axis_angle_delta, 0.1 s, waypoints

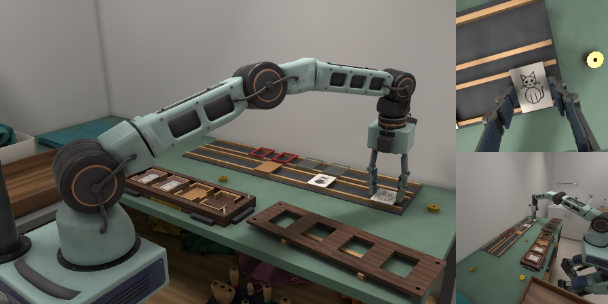R 669 -319 35, 8 0 -100, 0 -100 0, 55. Base. Camera -336 -601 512, 73 58 -35, 61 -79 -3

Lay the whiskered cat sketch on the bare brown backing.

position: 0.0 0.0 0.0; rotation: 0.43 -0.90 0.03 0.5; gripper: 4.7
base: 0.0 0.0 0.0
